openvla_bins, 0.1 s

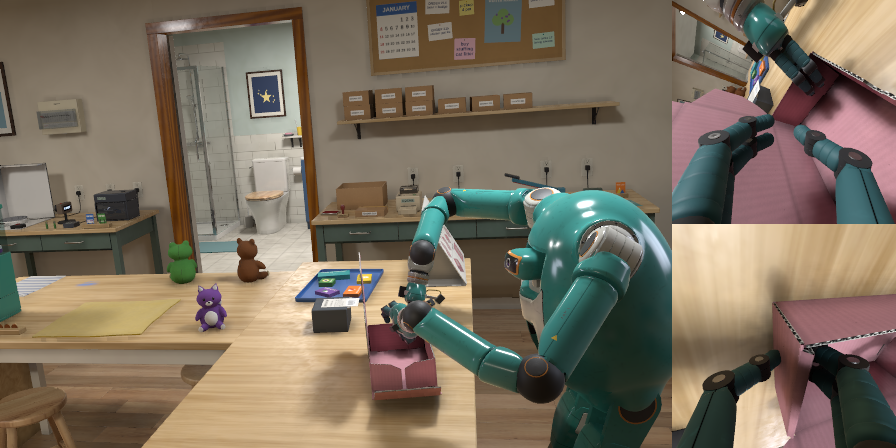R 200 311 1793, -18 98 -8, 3 -8 -100, 8, tips 0 -11 143, 12 16 144, -12 14 146. L 153 258 1662, -13 22 97, 52 84 -12, 21, tips 0 19 145, 12 -18 146, -12 -18 146. Base. Camera 732, -8 -98 -21

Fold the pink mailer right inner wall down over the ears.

128 128 128 128 128 128 0 128 128 128 128 128 128 128 127 128 128 126 132 125 127 142 42 128 128 128 128 128 128 128 128 128 128 128 128
